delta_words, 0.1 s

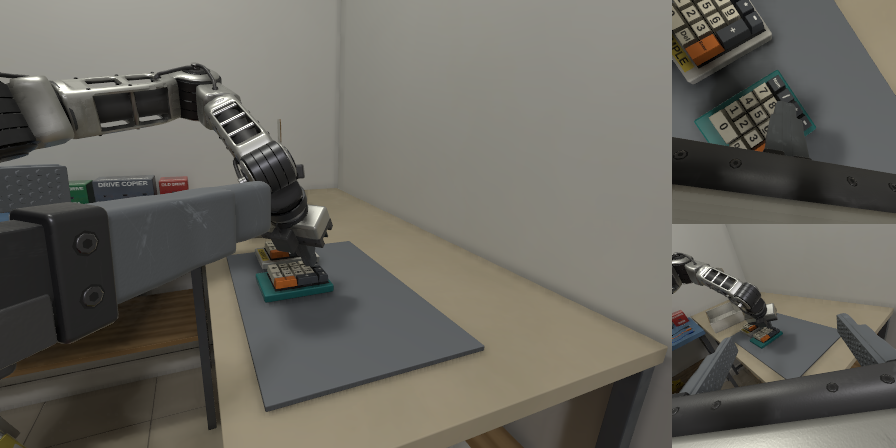R -91 34 151, 35 7 93, 94 0 -35, 110. L -44 237 581, 22 83 51, 92 0 -40, 0. Camera 299, 0 28 96, 100 -2 0

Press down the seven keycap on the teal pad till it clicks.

R right 0 L left 12 down 3 away 30
